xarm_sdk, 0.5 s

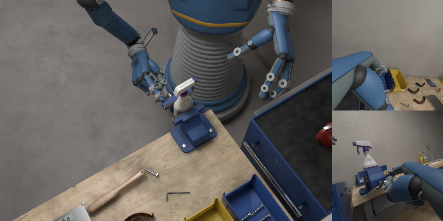R 560 -109 881, 37 80 -48, 88 -13 46, 0, tips 56 124 151, 58 179 191, 9 65 103, -18 60 95. L 666 219 1304, 56 -53 -64, -69 -72 -1, 154, tips 27 16 197, 37 -165 199, 7 -167 200, -22 -168 194. Camera 1422 158 2448, -44 -14 -89, -24 97 -3
right.set_servo_cartesian([559.9, -109.1, 880.9, 136.4, -48.3, 117.1])
right.set_gripper_position(0)
right.move_thumb(55.7, 123.7, 150.8)
right.move_index(58.1, 179.2, 191.2)
right.move_middle(9.2, 64.7, 103.3)
right.move_ring(-18.0, 60.0, 94.9)
left.set_servo_cartesian([665.9, 219.2, 1303.5, -179.1, -50.5, -44.4])
left.set_gripper_position(850)
left.move_thumb(26.7, 15.9, 196.8)
left.move_index(37.2, -164.6, 199.3)
left.move_middle(6.7, -166.9, 199.9)
left.move_ring(-22.5, -167.7, 194.1)

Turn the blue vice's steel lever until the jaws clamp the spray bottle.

right.set_servo_cartesian([526.3, -72.7, 805.6, 138.8, -48.6, 114.2])
right.move_thumb(56.5, 123.5, 150.6)
right.move_index(47.8, 186.9, 188.1)
right.move_middle(9.3, 64.7, 103.2)
right.move_ring(-18.1, 60.0, 94.9)
left.set_servo_cartesian([666.4, 219.3, 1303.4, -179.0, -50.4, -44.5])
left.move_thumb(26.9, 17.0, 196.6)
left.move_index(37.2, -166.9, 198.9)
left.move_middle(6.8, -167.8, 199.9)
left.move_ring(-22.4, -167.9, 194.1)
